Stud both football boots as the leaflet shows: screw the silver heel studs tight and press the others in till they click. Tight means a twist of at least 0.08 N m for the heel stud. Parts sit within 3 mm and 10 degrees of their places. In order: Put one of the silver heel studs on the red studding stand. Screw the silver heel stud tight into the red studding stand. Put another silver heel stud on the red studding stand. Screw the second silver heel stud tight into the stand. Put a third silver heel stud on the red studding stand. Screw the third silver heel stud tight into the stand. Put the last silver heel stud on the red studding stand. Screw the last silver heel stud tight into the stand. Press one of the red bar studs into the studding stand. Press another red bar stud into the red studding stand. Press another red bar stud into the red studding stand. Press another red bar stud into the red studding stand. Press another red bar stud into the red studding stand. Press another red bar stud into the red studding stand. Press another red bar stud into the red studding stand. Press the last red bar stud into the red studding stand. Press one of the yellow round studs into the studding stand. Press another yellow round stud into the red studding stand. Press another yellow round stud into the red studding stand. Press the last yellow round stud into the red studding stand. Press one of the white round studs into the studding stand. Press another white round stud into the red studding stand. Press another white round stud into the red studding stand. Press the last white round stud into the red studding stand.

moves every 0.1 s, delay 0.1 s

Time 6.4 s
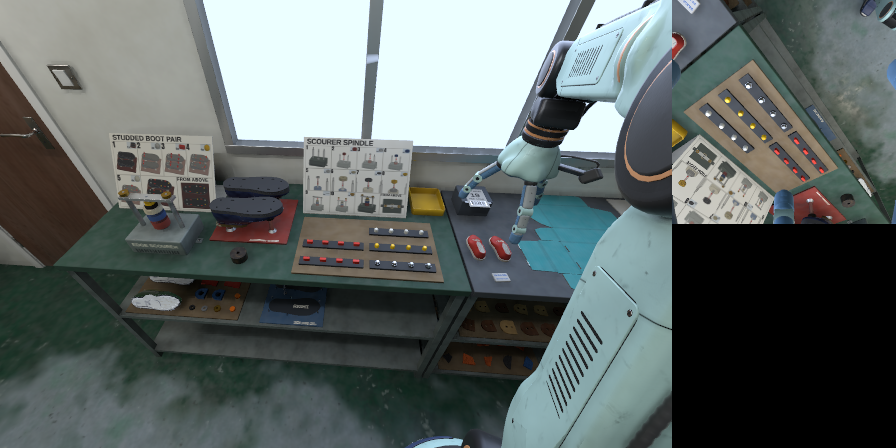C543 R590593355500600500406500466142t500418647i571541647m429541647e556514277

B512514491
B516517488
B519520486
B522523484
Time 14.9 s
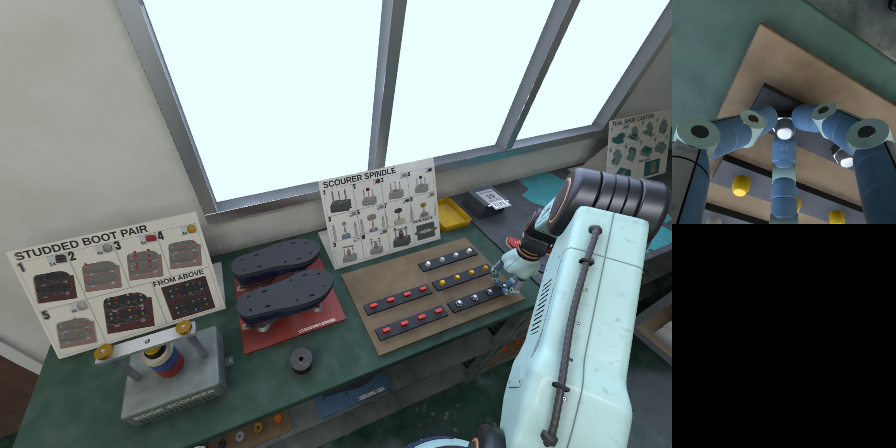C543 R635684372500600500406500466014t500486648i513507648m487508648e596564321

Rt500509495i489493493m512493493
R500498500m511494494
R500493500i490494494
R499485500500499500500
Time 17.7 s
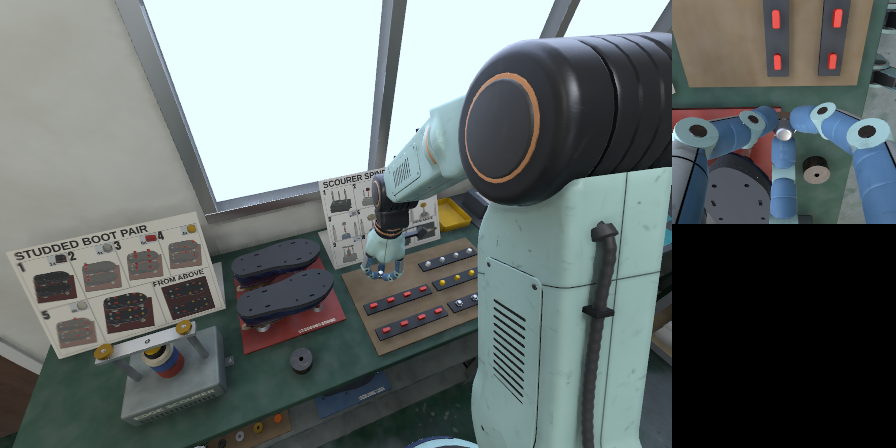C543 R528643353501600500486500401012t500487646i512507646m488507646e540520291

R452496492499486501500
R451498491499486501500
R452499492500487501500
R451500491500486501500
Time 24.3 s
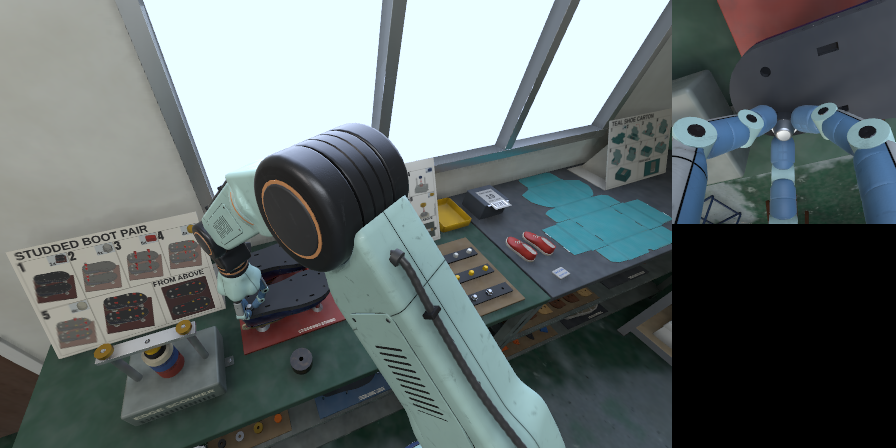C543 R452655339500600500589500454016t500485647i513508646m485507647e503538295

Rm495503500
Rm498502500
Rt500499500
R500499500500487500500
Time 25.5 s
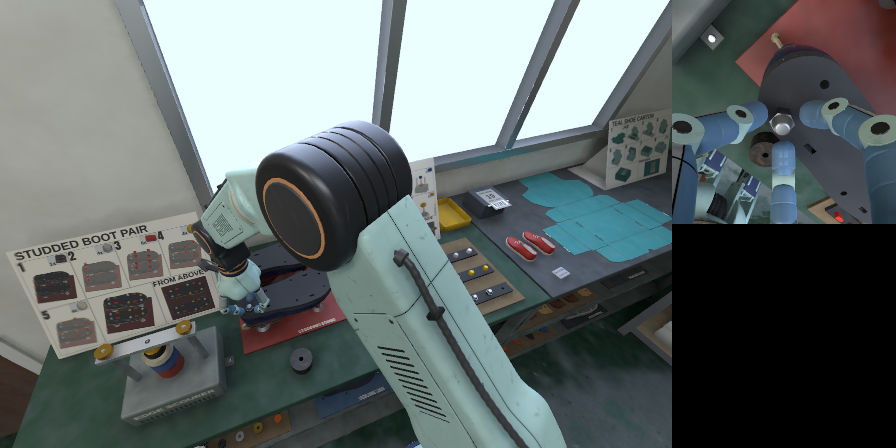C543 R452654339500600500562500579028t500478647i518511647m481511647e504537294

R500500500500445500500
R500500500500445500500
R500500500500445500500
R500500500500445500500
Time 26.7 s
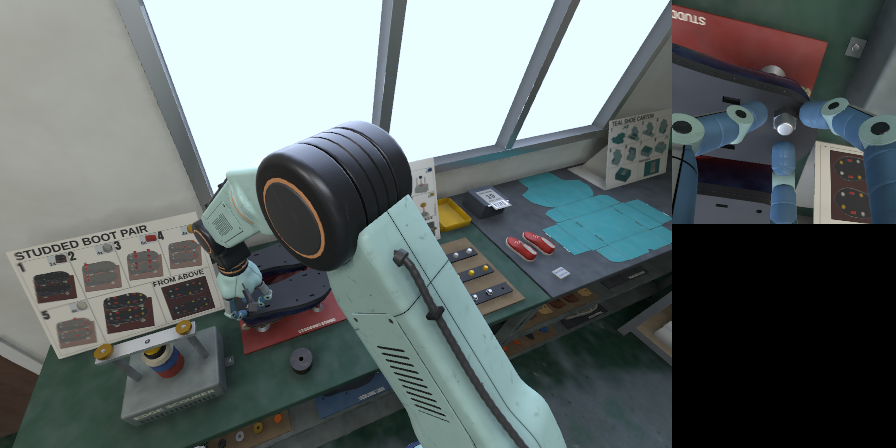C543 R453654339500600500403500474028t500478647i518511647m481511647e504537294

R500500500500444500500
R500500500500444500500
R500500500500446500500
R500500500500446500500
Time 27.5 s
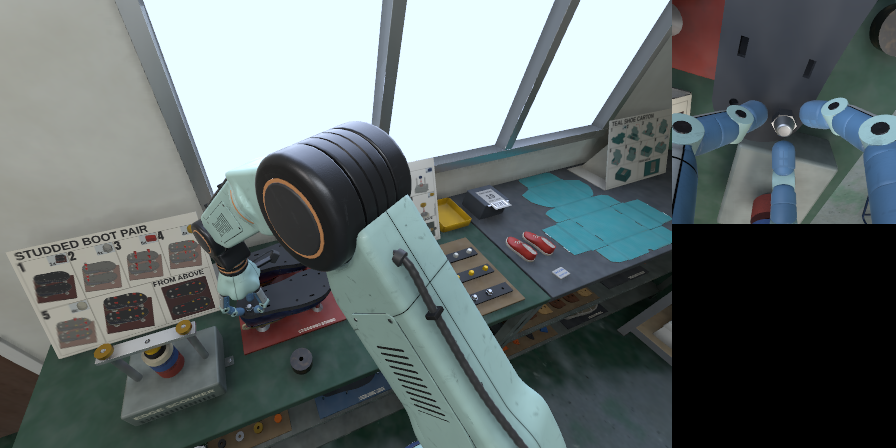C543 R452654339500600500536500407028t500478647i518511647m481511647e504537295

R500502500501480500500
hold
R500499500500500500500
hold
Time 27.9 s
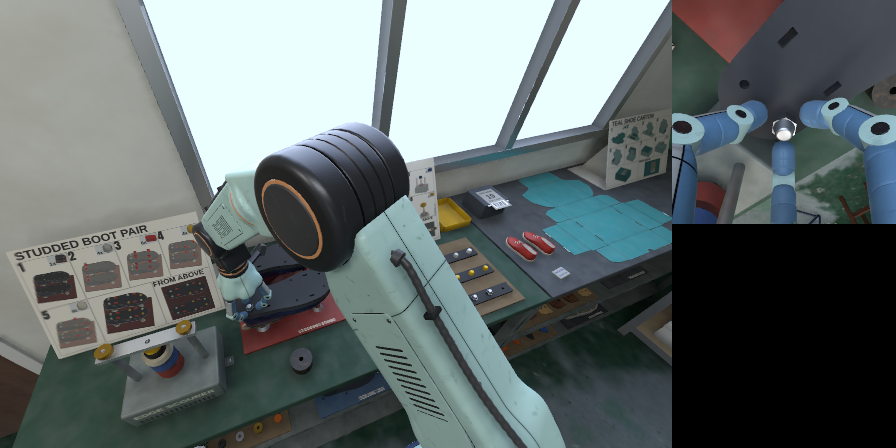C543 R452655339500600500560500420028t500478647i518511647m481511647e504537295

hold
Rt500505500i496497500m504498500
hold
Rt500505500i495497500m504498500
Rt500505500i495498500m505498500
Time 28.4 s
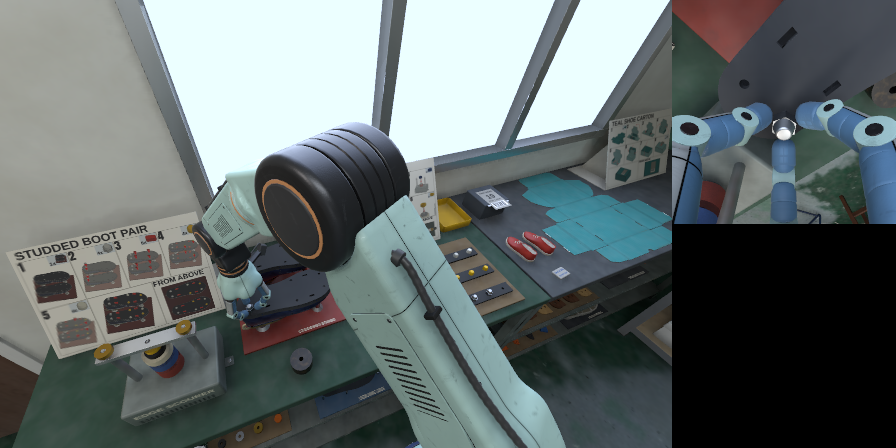C543 R452655339500600500560500420019t500483647i515508647m484509647e504537295

Rt500505500i495498500m505498500
Rt500501500i499500500m501499500
Rt500505497i493496496m507496496
Rt500510495i487492492m513492492
R500501500t500513493i483490489m517490489
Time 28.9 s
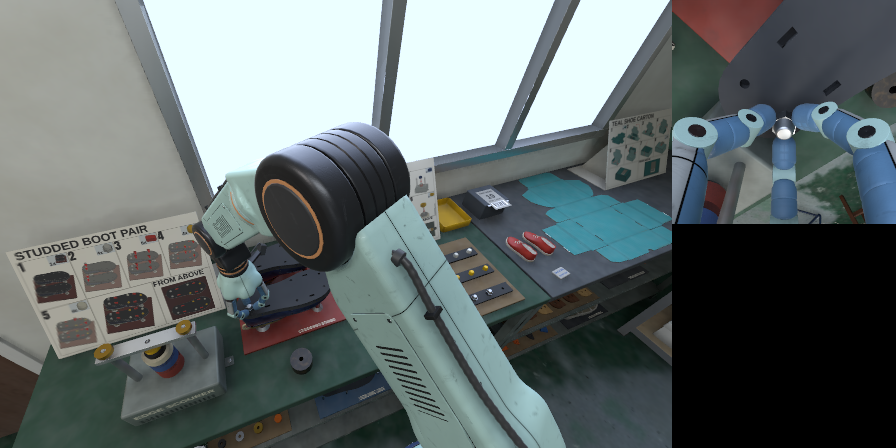C543 R452655339500600500560500420015t500485647i513507647m486508647e504537295

Ri484491490
R500500500500511500500m515491491
R500500500500532500500
R500500500500546500500
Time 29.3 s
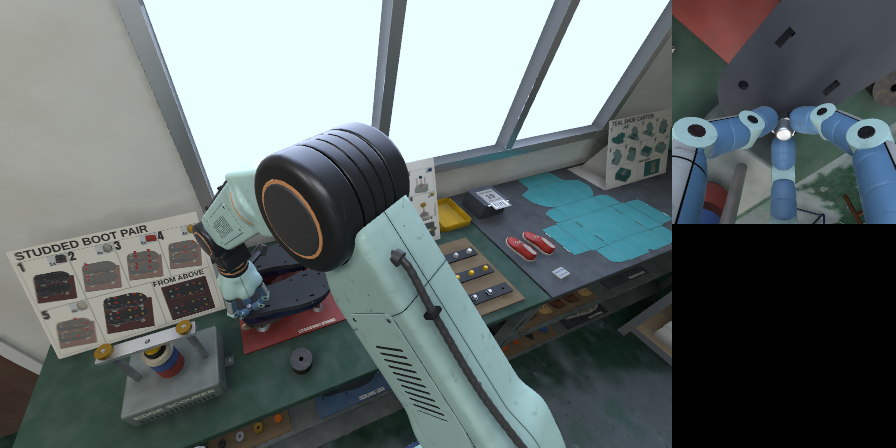C543 R452655339500600500549500413012t500486646i511507646m487507646e504537295

R500500500500551500500
R500500500500552500500
R500500500499551500500
R500500500499551500500
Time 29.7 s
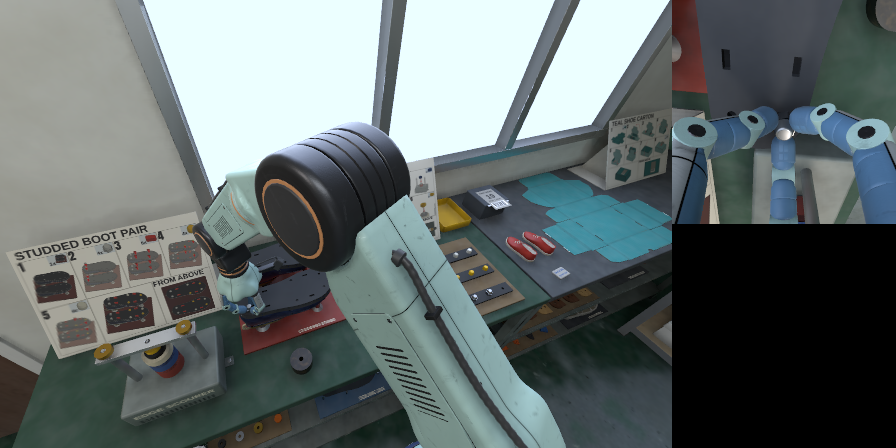C543 R453655338500600500475500403012t500486646i511507646m487507646e504537295

R499500501500551500500
R499500501500551500500
R500500501500552500500
R500500501500552500500
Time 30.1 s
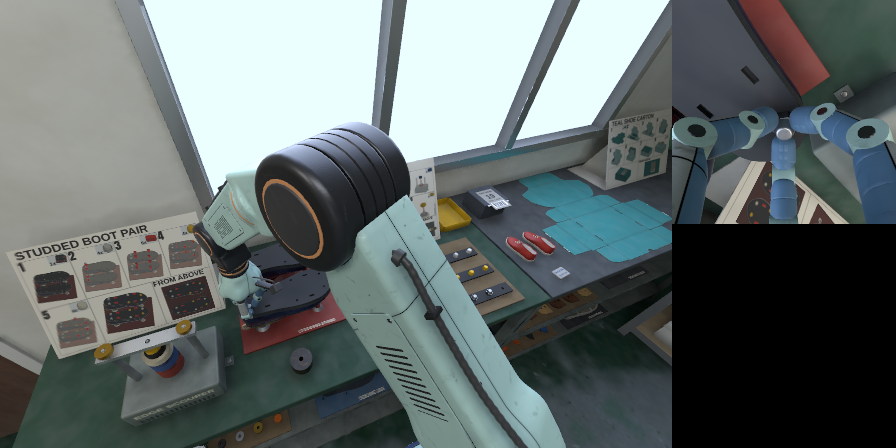C543 R452655338500600500414500449012t500487646i511507646m487507646e504537295

R500500501500551500500
R500500501499552500500
R500500501499551500500
R500500501500550500500
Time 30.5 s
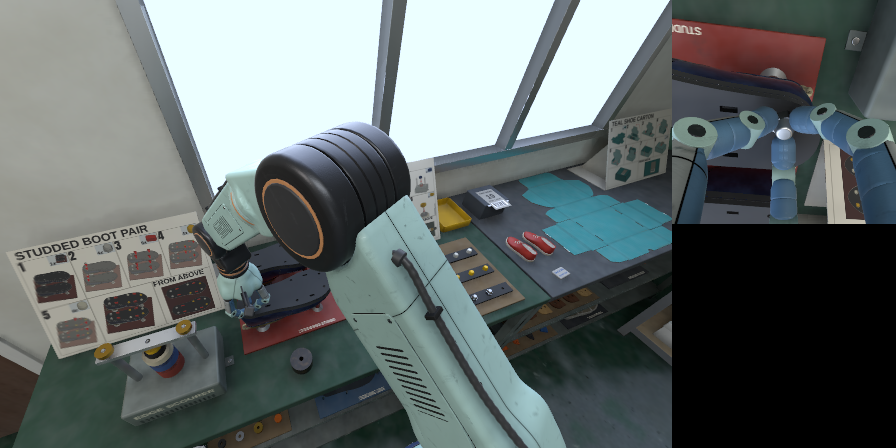C543 R452655338500600500403500524012t500487646i511507646m487507646e504537295

R500500501500551500500
R500500501500551500500
R501500501500552500500
R501500501500552500500
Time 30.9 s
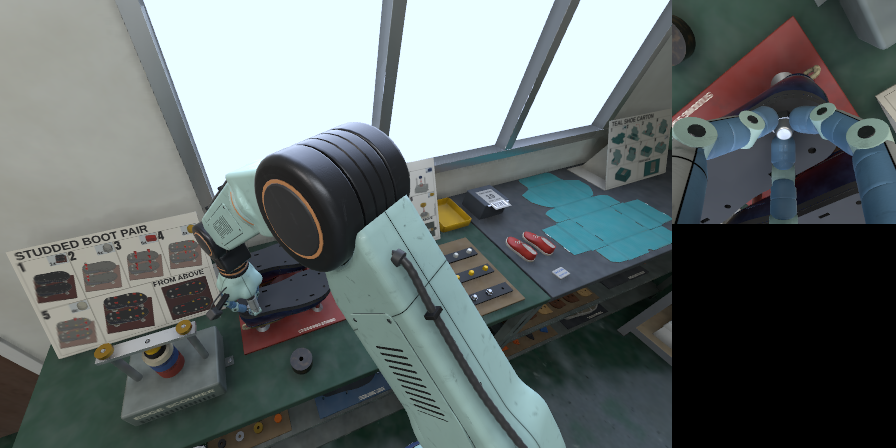C543 R452655338500600500447500585012t500486646i511507646m487507646e504537295

R501500501499551500500
R501500501499551500500i486490491m515493491
R501500501500551499500
R501500501500551499500
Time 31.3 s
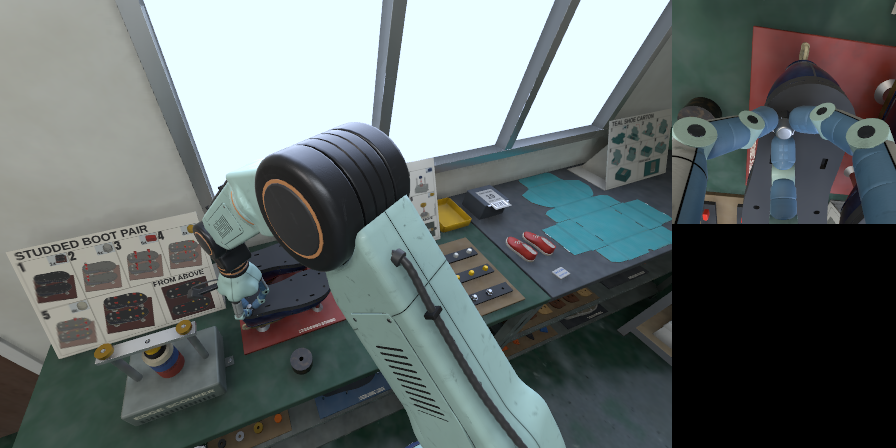C543 R452655338500600500522500598012t500486646i512506646m488507646e504538295

R501500501500552500500
R501500500500551500500i485492491m513493493
R501500500500550500500t500511494i487493492m511494494
R500500500500551500500t500506497i492496496m505497498
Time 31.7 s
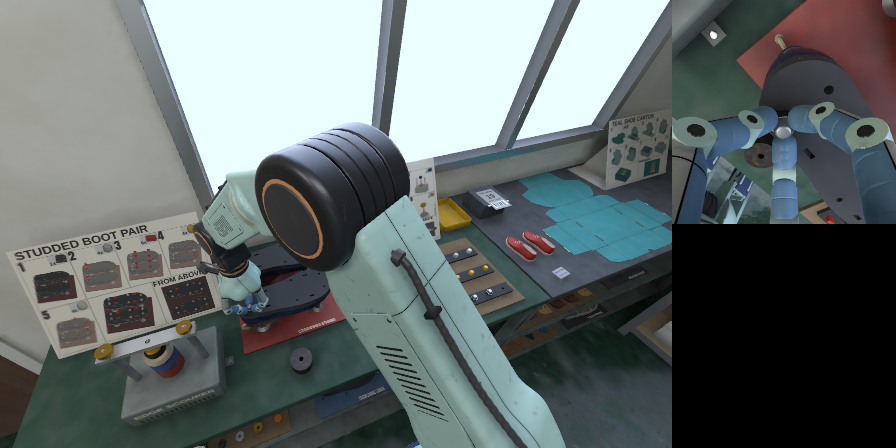C543 R452655338500600500584500554011t500486646i512506646m489507645e504537295

R500500500500551500500t500504498i495497497m503499499
R501500500500551499500
R500501500500552499500
R500501500500539500500t500505498i495498498m504498498
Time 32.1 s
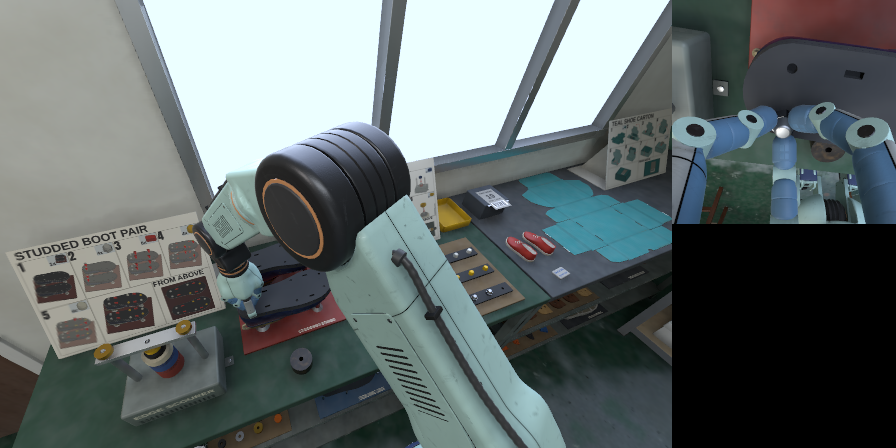C543 R453655339500600500598500479012t500485646i512505646m488507646e503538295

R500500500500519500500m503497498
hold
R500501500
hold
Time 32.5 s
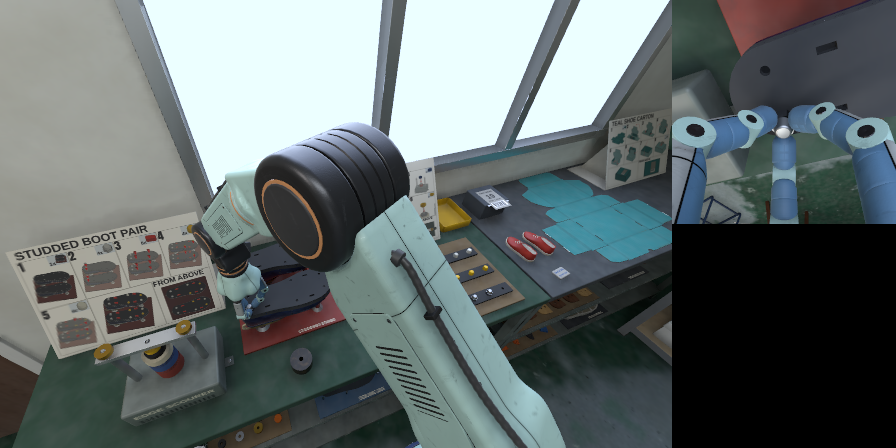C543 R452655338500600500589500454012t500486646i512506646m488507646e504537295

Rt500502499i498498499m502498499
Rt500499500i500499500m501500500
Rt500498500i502501500m498501500
Rt500496500i504502500m496502500
Rt500495500i506504500m494503500
Rt500495500i506504500
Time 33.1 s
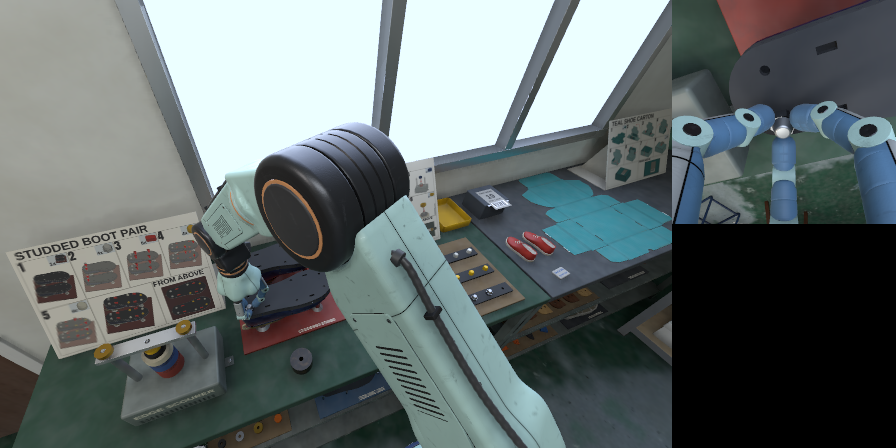C543 R453655338500600500589500454018t500482646i514507646m485508646e503538295

Ri504503501m497502501
hold
R500499500500488500500
R500497500500466500500i500501500
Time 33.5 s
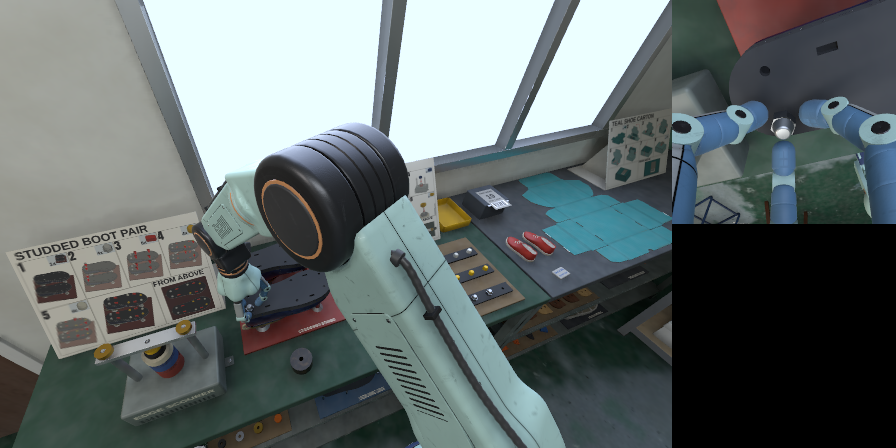C543 R453655338500600500590500456028t500478646i519510647m481511646e503538295

R500497500500450501500
R500499500500445501500
R500500500500446500500
R500500500500446500500
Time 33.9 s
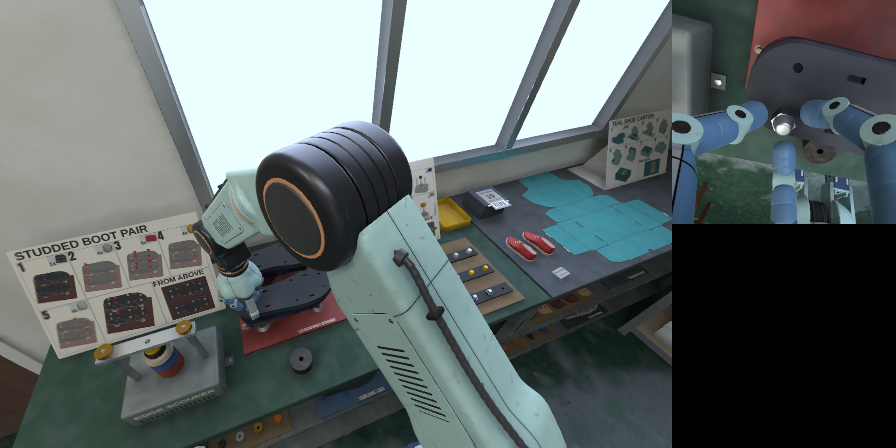C543 R452654338500600500596500528028t500478646i519511647m481511646e504537294

R500500500500445500500
R500500501500445500500
R500500501500445500500
R500500500500445500500
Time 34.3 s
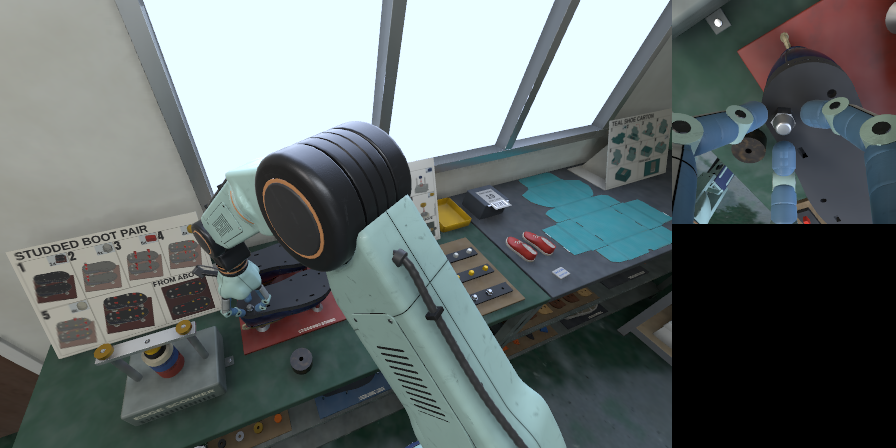C543 R452654339500600500544500590028t500478646i519511647m481511646e504537295

R500500500500445501500
R500500500500445501500
R500500500500445500500
R500500500501446500500
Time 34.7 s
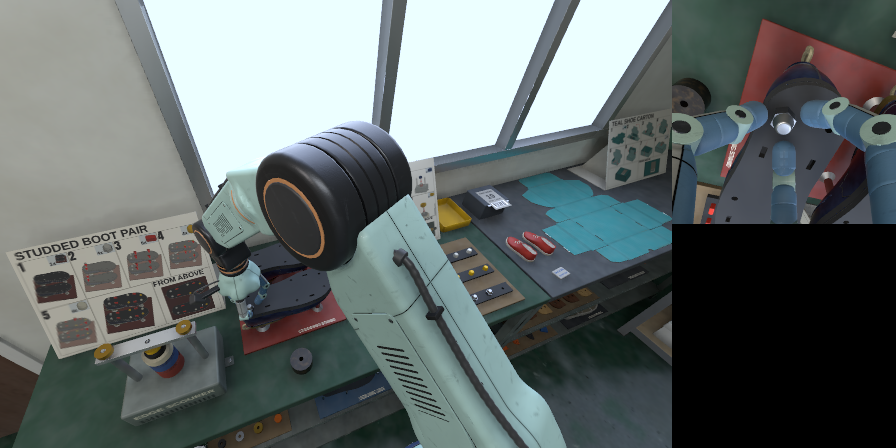C543 R452654339500600500463500593028t500478646i519511647m481511646e504537295

R500501500501445500500
R500500500500445500500
R500500500500446500500
R500500500500445500500
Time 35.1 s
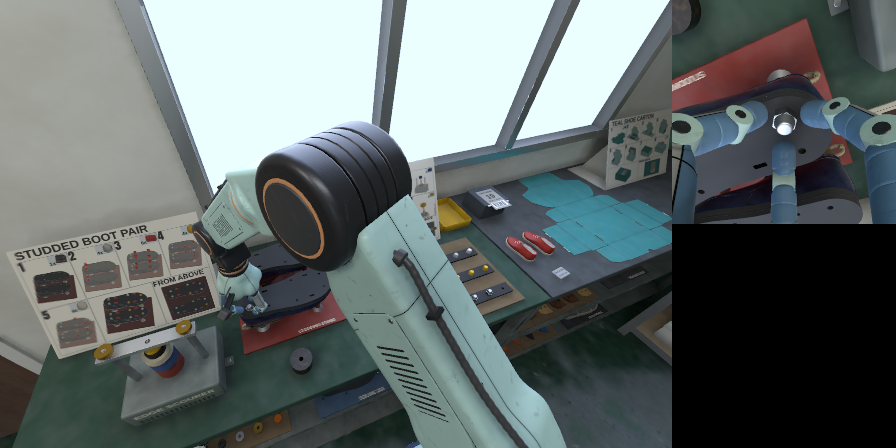C543 R452654339500600500407500536028t500478646i519511647m481511646e504537295

R500500500500444500500
R500500500500444500500
R500500500500445500500
R500500500501446500500
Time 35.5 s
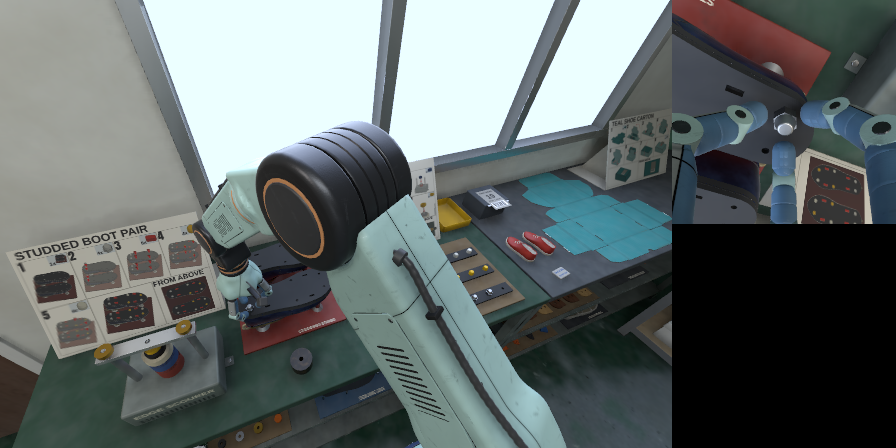C543 R452654339500600500411500454028t500478646i519511647m481511646e504537295

R500500500501445500500
R500500500500445500500
R500500500500444500500
R500500500500446500500
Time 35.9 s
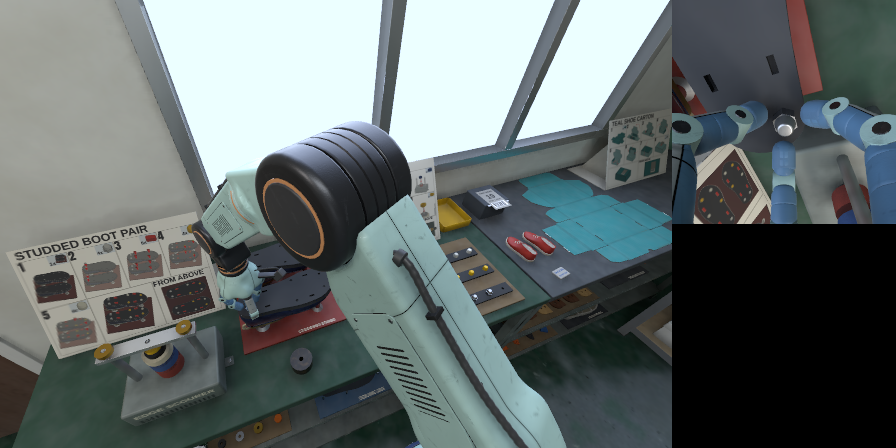C543 R453654339500600500475500403028t500478646i519511647m481511646e504537295

R500501500500446500500
R500503500500445500500
R500503500500458501500
R500502500500479501500
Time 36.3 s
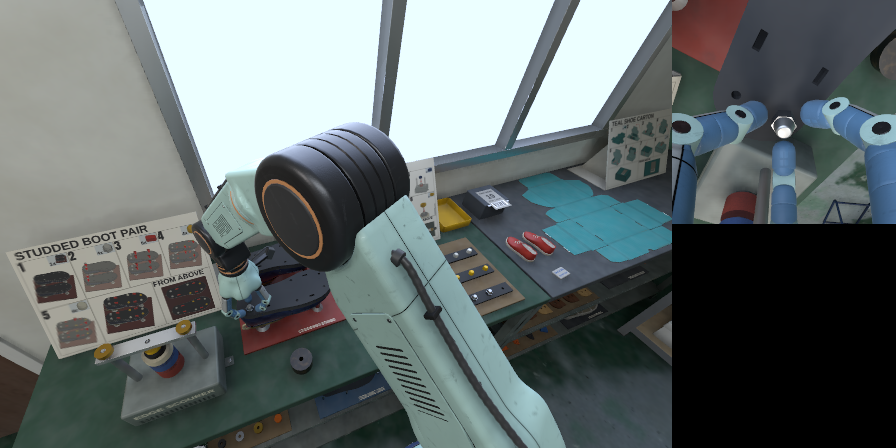C543 R452655339500600500553500415028t500478646i519511647m481511646e503538295

hold
hold
Rt500504500i496497500m504498500
hold
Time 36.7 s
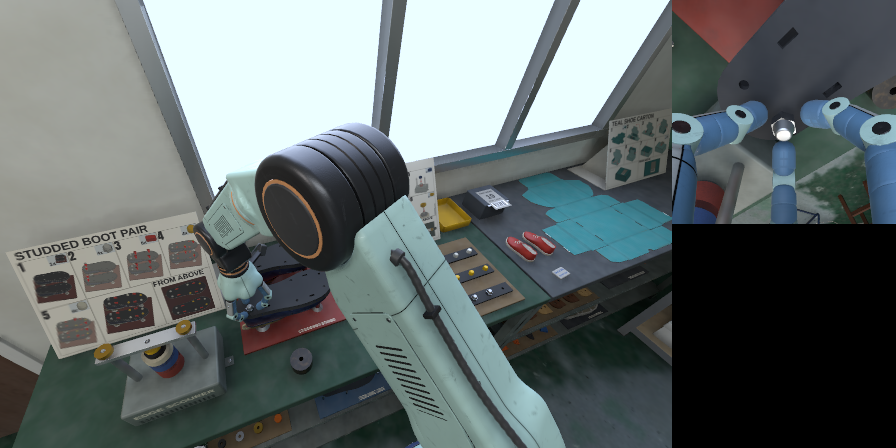C543 R453655339500600500561500421028t500478646i519511647m481511646e504538295

Rt500504500i496498500m504498500
Rt500504500i495498500m504497500
Rt500504500i495498500m504497500
Rt500504501i495497500m501500500
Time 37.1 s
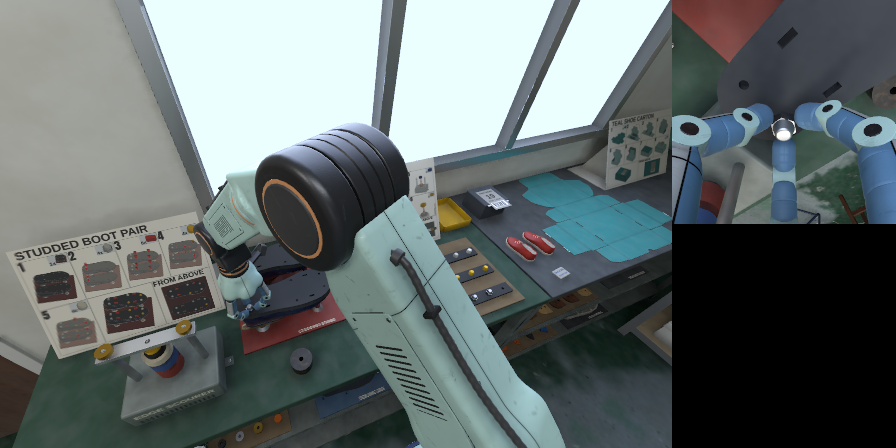C543 R453655339500600500561500420017t500484646i514508647m485508647e504538295

Rt500500499i498499499m502499499
R500500500t500505497i492495495m509495495
Rt500508495i488493492m514492492
Ri489493493m513493493
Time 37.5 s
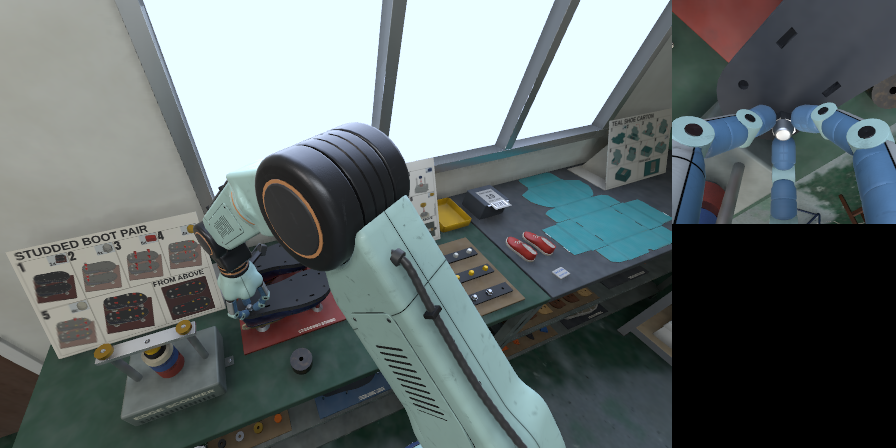C543 R453655338500600500561500420013t500485646i512507646m487507646e504538295

R500500500500504500500i489494494
R500499500500522500500
R500499500500541500500m511493494
R500500501500549499500t500508497i488496494m511492494
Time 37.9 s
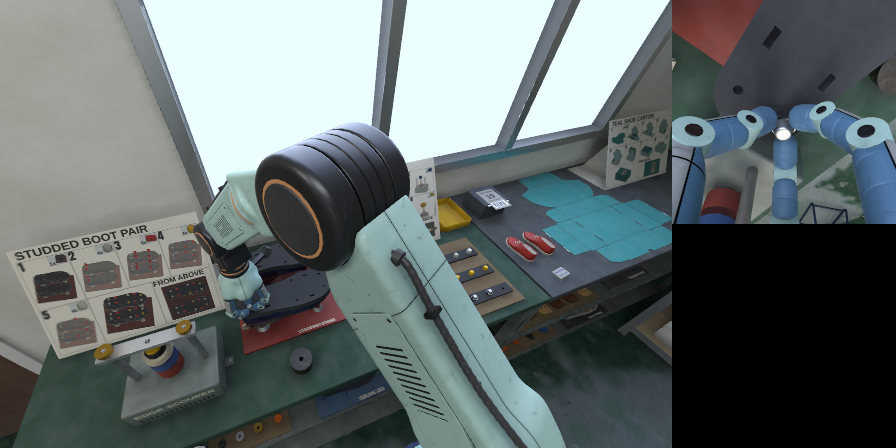C543 R453655338500600500533500405012t500486645i513505646m488508646e504537295

R500500501500551499500t500509496i486495492m512490493
R500499500500551500500i484494491m513489491
R500499500500551500500t500509495i483493490m514488490
R500500501500552500500
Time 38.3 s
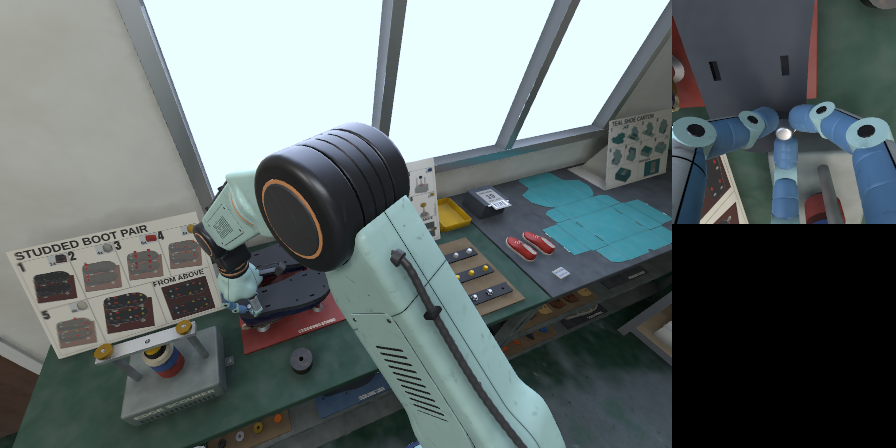C543 R453655338500600500457500410012t500487645i512506646m488508646e504538295

R500500501500551500500i483494490m513488491
R500499501500551500500
R500500501499552500500
R500500501499552500500
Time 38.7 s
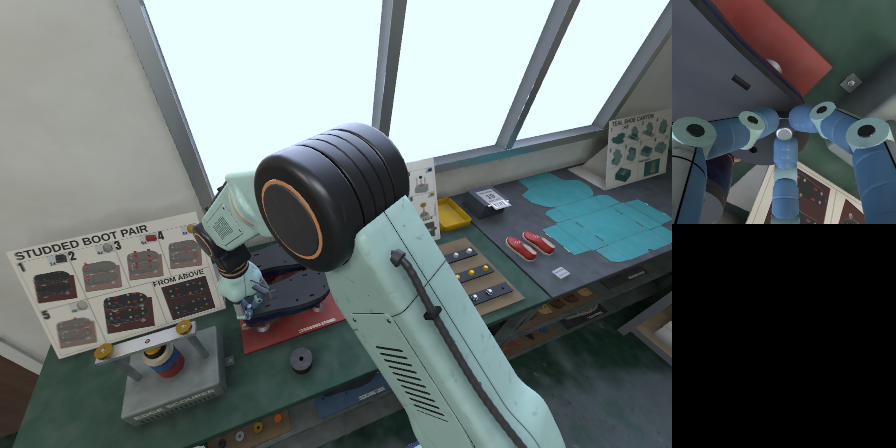C543 R453655338500600500406500467011t500487645i512506646m489508646e504538295

R500499501500551500500
R500499501500552500500
R500500501500550500500i482495490m512487491
R501500501500551500500
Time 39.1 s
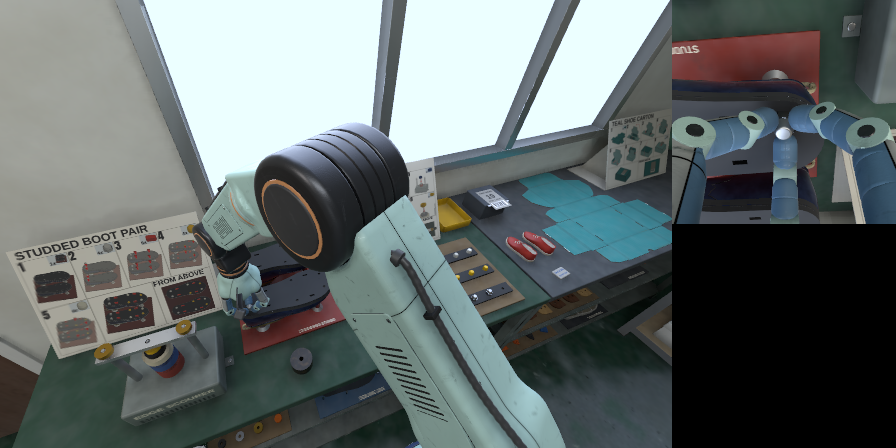C543 R452655338500600500409500542011t500487645i512506646m488507646e503538295

R501499501500551500500
R501499501500551500500
R501500501499551500500
R501501500499551500500t500507497i488497494m508493495
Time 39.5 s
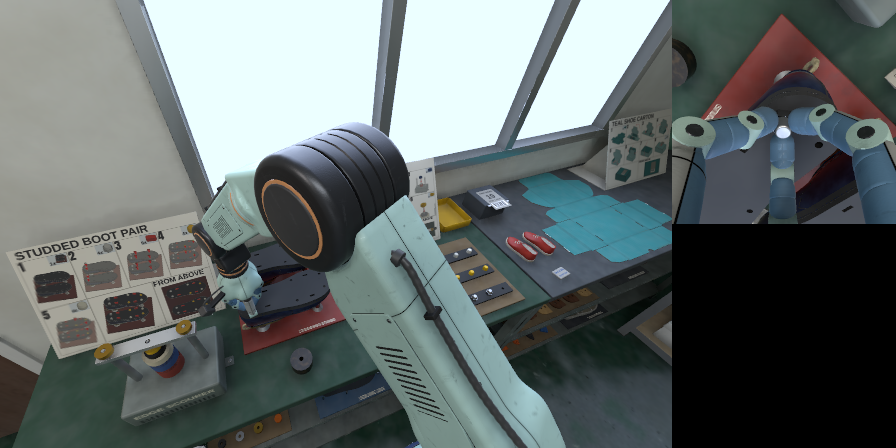C543 R452655339500600500465500594010t500486645i510506645m488505645e504538295

R501501500500551500500t500503499i495500498m503497498
R501500500500551500500
R501501500500551500500
R501501500499550500500i495498498m504497498
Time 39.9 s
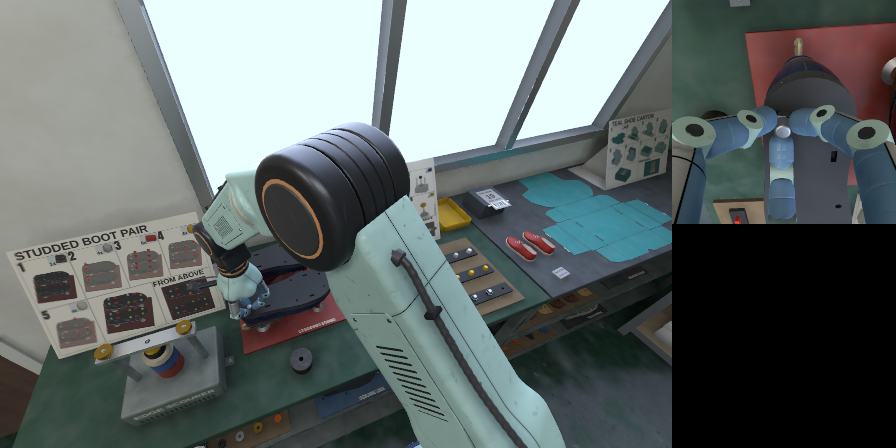C543 R452655339500600500542500591011t500486646i510507645m487505645e504537295

R501501500499550500500i496498498m504498498
R500501500500551499500
R500501500500552499500
R500501500500551500500
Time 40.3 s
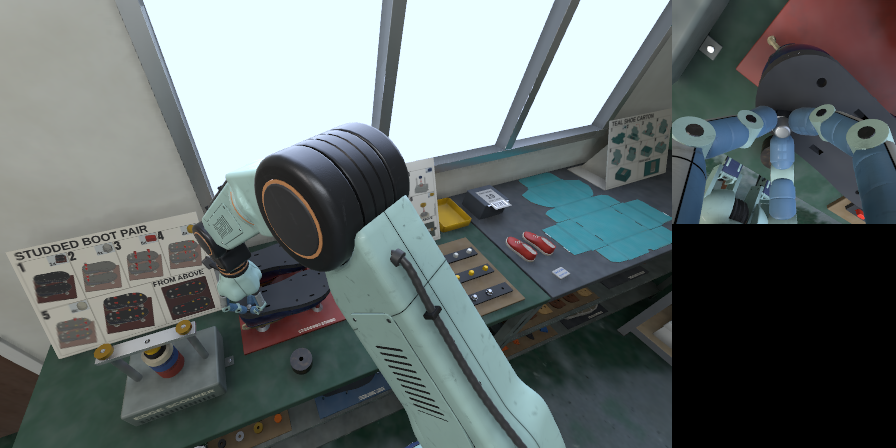C543 R452655339500600500593500537011t500486646i510507645m488506645e503538295

R500501500500552500500
R500501500500552500500
R500501500500547500500
R500500500500530500500
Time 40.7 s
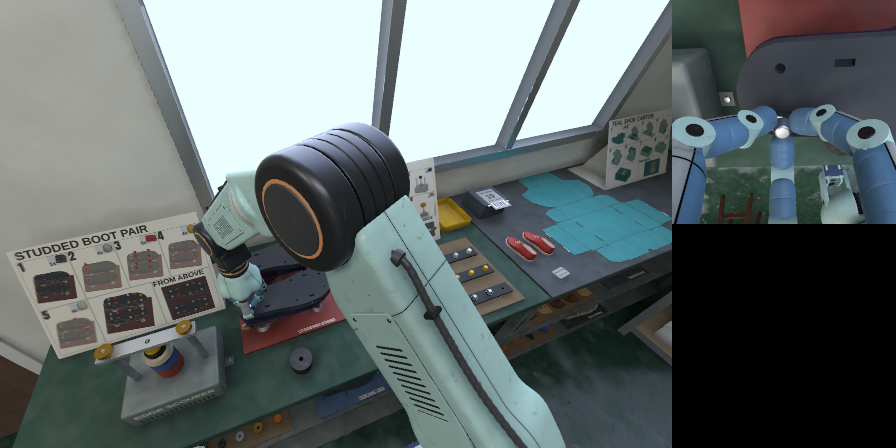C543 R453655339500600500593500463011t500486646i510507645m487506645e504537295

Rt500504498i497497498
hold
R500501500500500500500
hold
Rt500503499i497498499m503498499
Rt500501500i499499500m501499500
Rt500499500i501501500m499501500
Rt500497500i503502500m497502500
Rt500495500i504503500m496502500
